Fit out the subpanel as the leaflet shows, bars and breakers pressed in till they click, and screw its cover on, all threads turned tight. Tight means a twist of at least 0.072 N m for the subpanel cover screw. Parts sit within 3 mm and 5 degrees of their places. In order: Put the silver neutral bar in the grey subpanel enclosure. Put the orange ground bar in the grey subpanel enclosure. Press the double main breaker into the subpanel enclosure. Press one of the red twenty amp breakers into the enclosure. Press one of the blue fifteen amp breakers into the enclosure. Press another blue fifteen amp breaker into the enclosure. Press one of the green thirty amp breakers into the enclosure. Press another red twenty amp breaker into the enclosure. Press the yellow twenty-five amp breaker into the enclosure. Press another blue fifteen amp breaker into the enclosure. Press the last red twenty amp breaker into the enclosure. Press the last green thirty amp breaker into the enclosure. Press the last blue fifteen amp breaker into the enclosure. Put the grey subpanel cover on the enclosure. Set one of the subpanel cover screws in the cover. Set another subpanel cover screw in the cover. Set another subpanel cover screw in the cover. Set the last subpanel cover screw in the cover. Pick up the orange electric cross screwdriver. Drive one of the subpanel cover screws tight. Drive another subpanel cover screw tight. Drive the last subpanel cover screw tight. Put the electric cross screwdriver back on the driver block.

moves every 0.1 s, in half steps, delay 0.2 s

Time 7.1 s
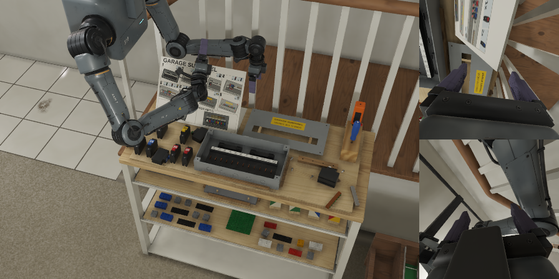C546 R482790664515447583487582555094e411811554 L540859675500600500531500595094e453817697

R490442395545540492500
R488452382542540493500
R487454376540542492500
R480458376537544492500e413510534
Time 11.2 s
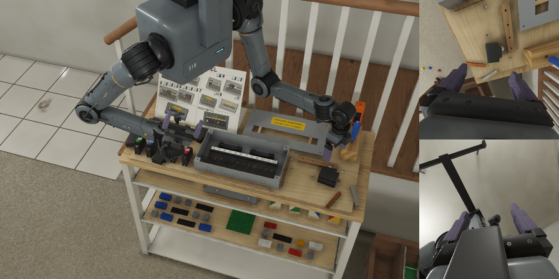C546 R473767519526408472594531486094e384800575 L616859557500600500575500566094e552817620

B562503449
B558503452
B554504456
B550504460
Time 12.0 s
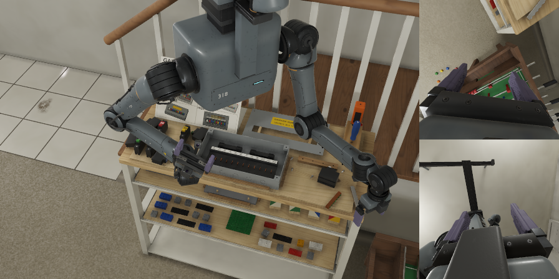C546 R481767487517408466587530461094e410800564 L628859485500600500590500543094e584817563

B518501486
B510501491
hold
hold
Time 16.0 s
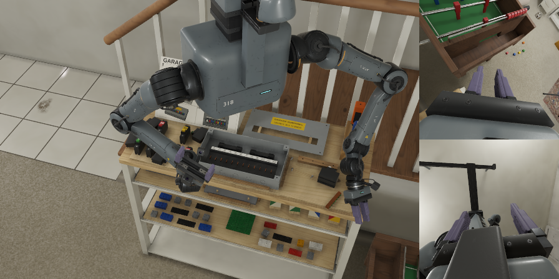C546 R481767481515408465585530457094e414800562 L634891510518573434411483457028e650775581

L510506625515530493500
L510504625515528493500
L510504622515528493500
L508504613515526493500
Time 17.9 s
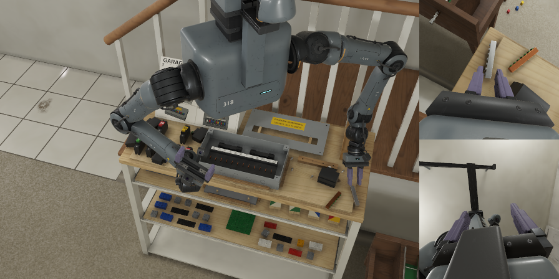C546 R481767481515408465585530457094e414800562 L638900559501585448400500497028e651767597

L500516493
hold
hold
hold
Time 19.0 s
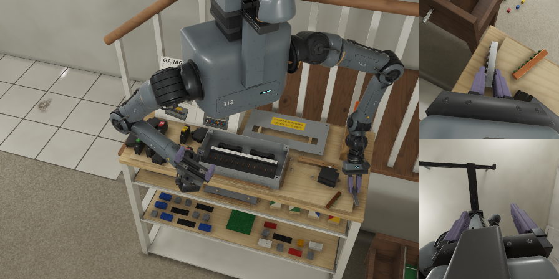C546 R481767481515408465585530457094e414800562 L638906555501585448400500498018e650772594

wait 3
L498472499
L496444499502498504500
L490422503508494513500
L476414503514490522500
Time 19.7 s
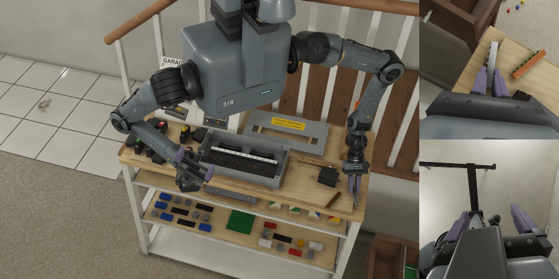C546 R481767481515408465585530457094e414800562 L637902555501586448400500498017e652766596

L460436501521486532500
L447466502527482541500
L440488502531480546500
L441496505533478547500
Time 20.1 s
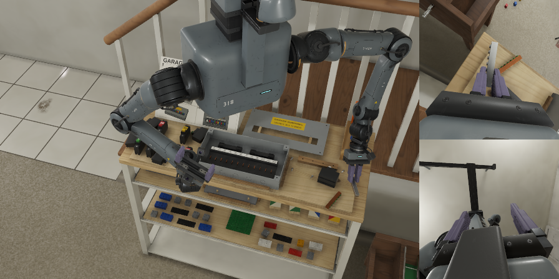C546 R481767482515408465585530457094e414800562 L631887556488590459403482487017e654751603

L440500502534478546500
L440500502535478544500
L442498503539478542500
L443498504542478537500
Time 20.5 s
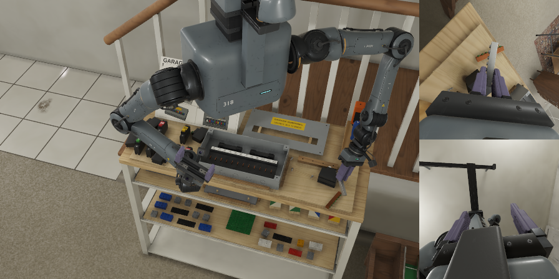C546 R481767481515408465585530457094e414800562 L618886556462589477418456464017e655754599

L446498504547478531500
L448498505552478524500e501532447
L449496503552480520500
L452496503552482520500
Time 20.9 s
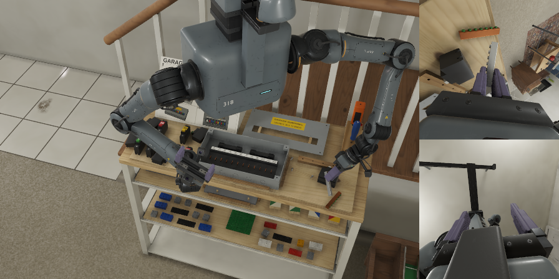C546 R481767481515408465585530457094e414800562 L605885557441581497439453436017e655761589

L451496504554482521500
L451496504552480520500
L452494503551482518500
L457496502546484518500
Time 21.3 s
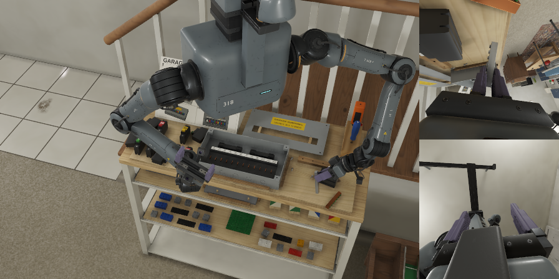C546 R481767481515408465585530457094e414800562 L596884558430570516454473415017e654767580

L471516499531488512500
L484534501515494506500
L493534503506498502500
L497526500
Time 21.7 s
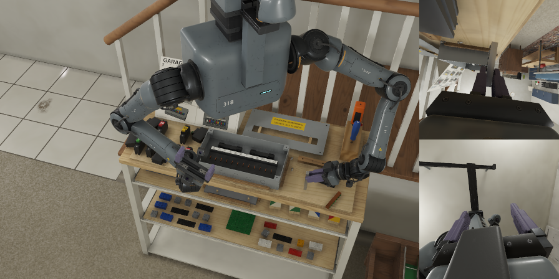C546 R481767481515408465585530457094e414800562 L586886558419552527468499405017e648779569

L501514498
hold
hold
L502502501498500499517
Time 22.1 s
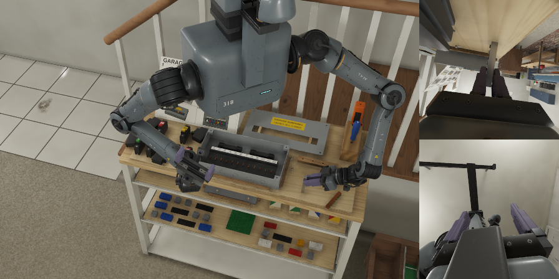C546 R481767481515408465585530457094e414800562 L586890558419551527468500405017e646782567

hold
hold
hold
hold
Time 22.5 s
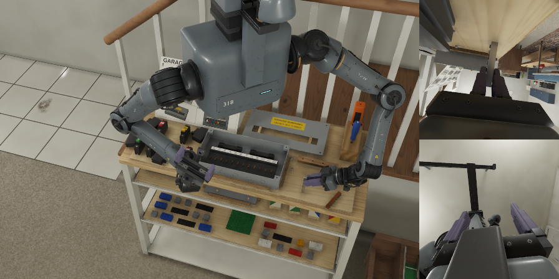C546 R481767481515408465585530457094e414800562 L586890558418551527468500405017e646782567

hold
L504498498
L517486493501498498500
L530472489501494498496
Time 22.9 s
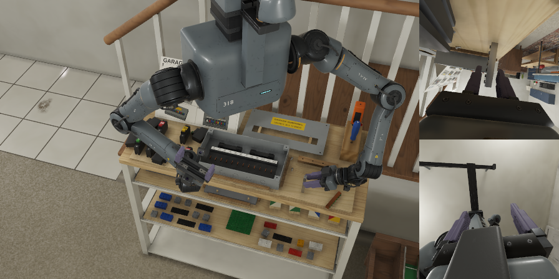C546 R481767481515408465585530457094e414800562 L586891558419551527468500405034e646782567

L525458496500480500500
L511452505500464500500
L500464514500452500500
L492480514500444500500
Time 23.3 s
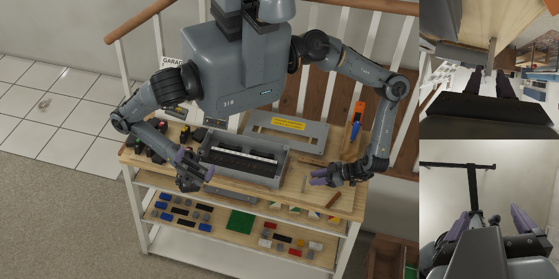C546 R481767481515408465585530457094e414800562 L591882557416552515483501401031e651774578

L491490513500442500500
L494498513498442499500
L495500514498440499500
L496500517500440500500
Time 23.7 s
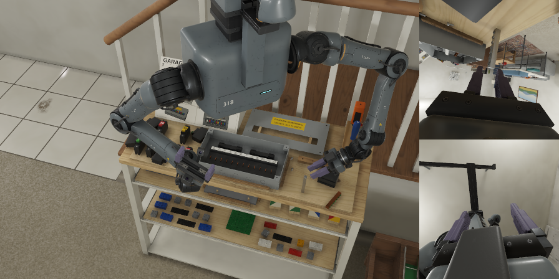C546 R481767481515408465585530457094e414800562 L589880560418553479525501403030e651766597

L497500518500440500500e488496538
L499500516498440499500
L500504517500440497500
L499510519501442498500
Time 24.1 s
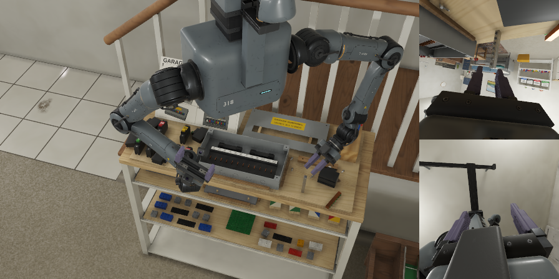C546 R481767481515408465585530457094e414800562 L589879564435553446564500423030e649765606

L499526519500442500500
L501540520498446499500
L497540518498458499500
L499534512500472500500
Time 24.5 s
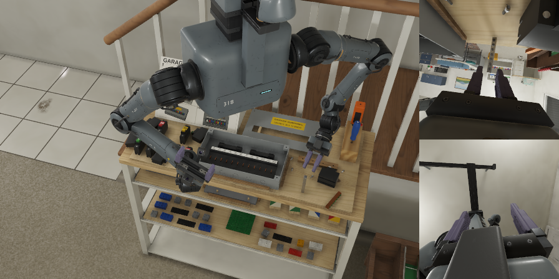C546 R481767481515408465585530457094e414800562 L589885568463554425590500456030e640776614

L501520506500486500500
hold
L500502500501498498500
hold
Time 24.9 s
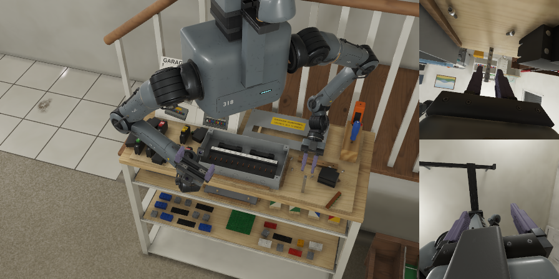C546 R481767481515408465585530457094e414800562 L589889569473554420595500468030e634782617

hold
hold
hold
L495508487
L491518471
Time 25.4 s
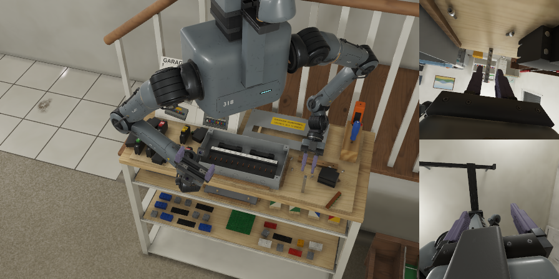C546 R481767481515408465585530457094e414800562 L589889569474554420595500468030e634782617

L486524461
L486526461
L490524466
L492518473
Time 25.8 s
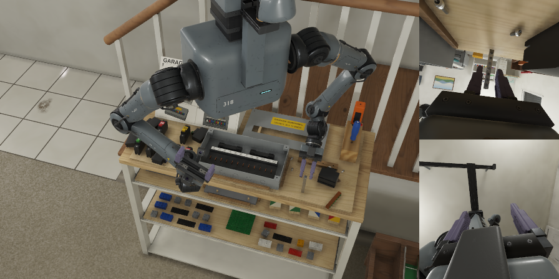C546 R481767481515408465585530457094e414800562 L586894562474554420595500468030e632786614

L495510487
hold
hold
hold
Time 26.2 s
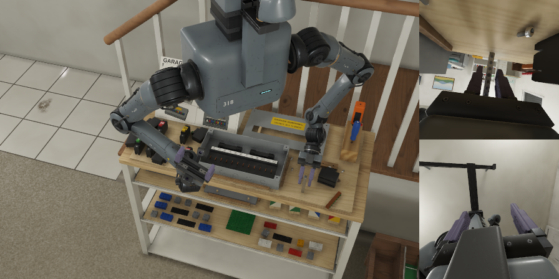C546 R481767481515408465585530457094e414800562 L585897558474554420595500468030e631789613

hold
L500500500499500502470
hold
hold
hold
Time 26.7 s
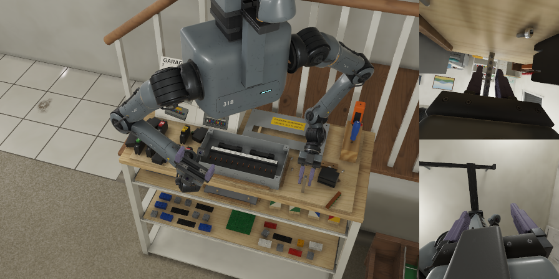C546 R481767481515408465585530457094e414800562 L585897558473554420595500468027e631789613

hold
hold
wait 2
L500472500e520482497
L496442502502500501500
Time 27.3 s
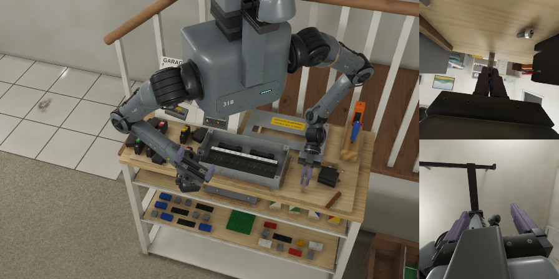C546 R481767481515408465585530457094e414800562 L585897558473554420595500468011e631789613

L495416507505496503500
L485404514511492508500
L469420527521486515500
L454446538528480522500
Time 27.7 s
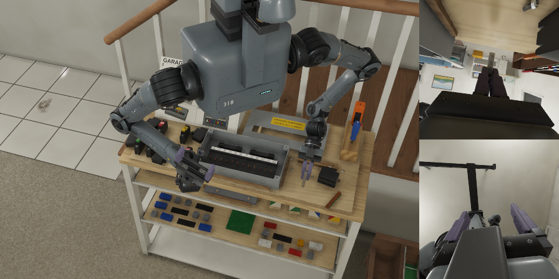C546 R481767481515408465585530457094e414800562 L584885559474555421595502470011e637780614

L439476548534476529500
L436496553540472530500
L434504556541472532500
L431506557543472533500
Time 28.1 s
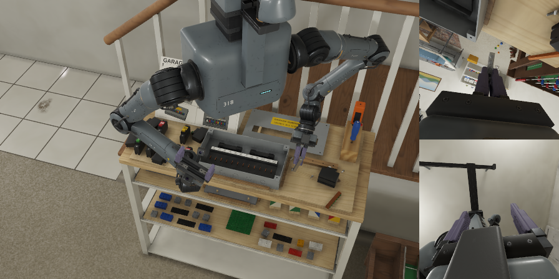C546 R481767481515408465585530457094e414800562 L575873567475567430597522486011e642770616

L431504557543472533500
L431502557543472530500e492514501
L430502558544472528500
L429504560545470527500
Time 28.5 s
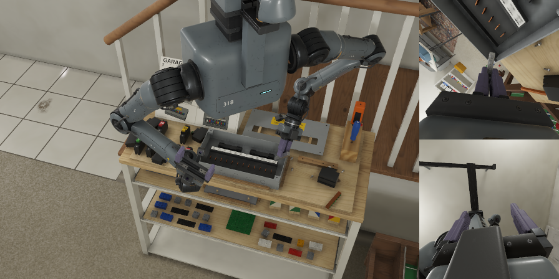C546 R481767481515408465585530457094e414800562 L558874581469581451586546523011e639773619

L424502566547470523500
L421502567548472519500
L418502567551472514500
L417500569552472512500
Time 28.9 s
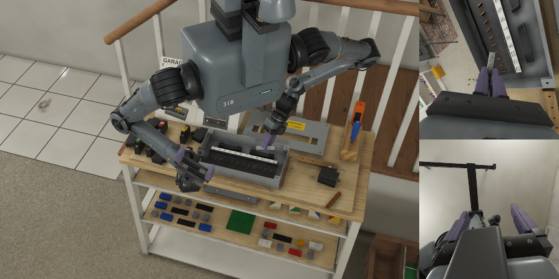C546 R481767481515408465585530457094e414800562 L541874595462588472567547557011e634778621

L416500571551472511500
L419504570551472511500e461540504
L424520564548474512500e461542497
L435544554542478510500e459544493
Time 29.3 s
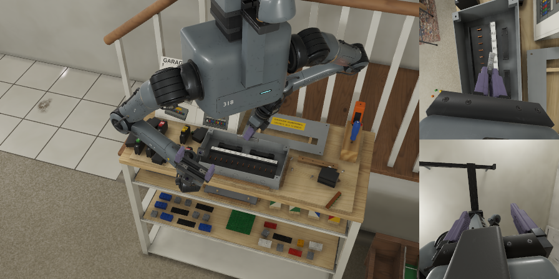C546 R481767481515408465585530457094e414800562 L523875610456590498547525585011e624787624

L456576538530486506500e455546488
L475598522517492504500e455546483
L489588509508496503500e464538482
L498564503504498501500
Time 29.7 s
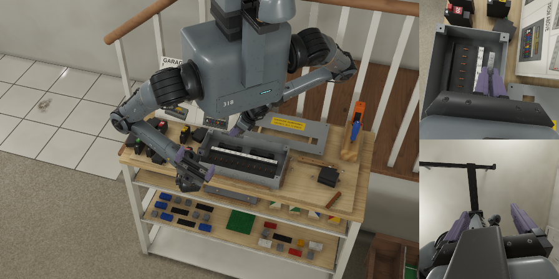C546 R481767481515408465585530457094e414800562 L510887620450585515534503594011e614797621

L502534501
hold
hold
L501500498
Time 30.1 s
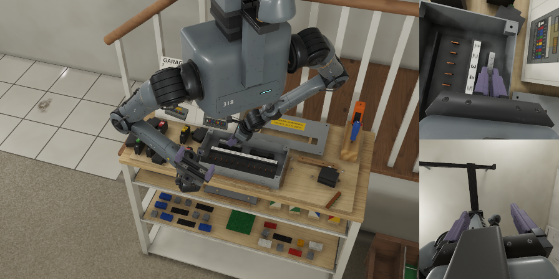C546 R481767481515408465585530457094e414800562 L509899621449584517532500595011e611801620

hold
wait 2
L500500500506500495500
L500502500514500488500
L498502499518500485500
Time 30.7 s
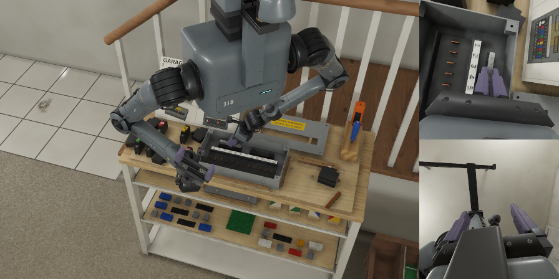C546 R481767481515408465585530457094e414800562 L509899621449584517532500595011e611801620

L501502498515500486500
L501504498
L500508500
L499508502
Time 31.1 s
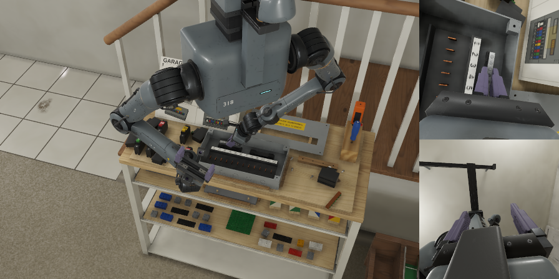C546 R481767481515408465585530457094e414800562 L509899621458587527531486594011e607803619

L494504501502500501500
L496504499504498505500
L498506499503498510500
L501504498501500508500
